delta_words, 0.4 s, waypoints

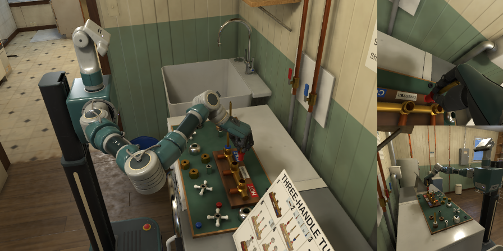R 143 720 927, 7 100 -2, 98 -7 -21, 0, tips 15 40 124, 24 51 125, 6 57 126, -10 43 56, -22 42 51. Base. Camera 903, -4 55 83, 100 6 0

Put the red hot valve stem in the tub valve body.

R left 5 down 7 near 69 cw 1t501512495i498496499m500490495r500500500l501500501
